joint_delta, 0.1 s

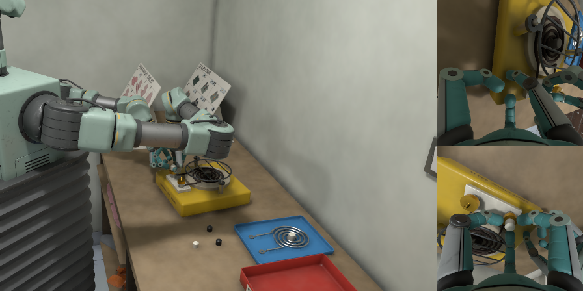R joints 77 42 -80 106 -137 114 150, 478 -206 95, 0 0 -100, 57 82 0, 26, tips 0 -21 132, 18 10 132, -18 10 133. L joints 73 6 -87 77 -118 59 -24, 542 -165 68, 14 -59 -79, 17 -77 61, 10, tips 0 -1 147, 16 -9 108, -17 -9 108. Torso joints 357. Base. Camera -585 -945 756, 81 44 -40, 50 -86 8

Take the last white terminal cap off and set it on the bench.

R499499500495501498497499t500501500i500500500m500500500 L488489489475500499490502t500497499i500500500m500500500 B500500500
